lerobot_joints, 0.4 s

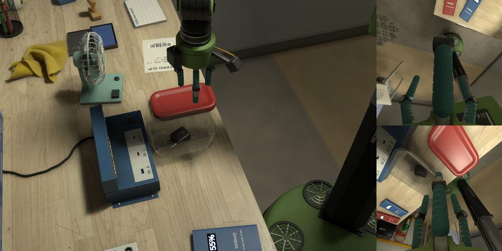R joints -15 127 -39 127 -86 26 -96, 263 -445 1045, 1 -2 -100, -85 -53 0, 59. L joints 110 12 -89 79 -72 98 -111, 477 -1 1290, 0 0 -100, 0 -100 0, 102. Torso joints 909. Camera 887 -85 1761, -55 -34 -76, -50 87 -2
{"right_j1.pos": -14.9, "right_j2.pos": 126.9, "right_j3.pos": -39.1, "right_j4.pos": 127.0, "right_j5.pos": -86.3, "right_j6.pos": 26.2, "right_j7.pos": -95.8, "right_grip.pos": 58, "left_j1.pos": 109.6, "left_j2.pos": 11.6, "left_j3.pos": -88.9, "left_j4.pos": 79.1, "left_j5.pos": -71.9, "left_j6.pos": 98.4, "left_j7.pos": -110.9, "left_grip.pos": 100, "t1.pos": 909.2}

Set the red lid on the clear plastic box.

{"right_j1.pos": -14.9, "right_j2.pos": 124.9, "right_j3.pos": -57.3, "right_j4.pos": 131.3, "right_j5.pos": -97.6, "right_j6.pos": 15.3, "right_j7.pos": -82.6, "right_grip.pos": 68, "left_j1.pos": 109.7, "left_j2.pos": 11.5, "left_j3.pos": -88.8, "left_j4.pos": 79.1, "left_j5.pos": -71.9, "left_j6.pos": 98.5, "left_j7.pos": -110.8, "left_grip.pos": 100, "t1.pos": 908.9}
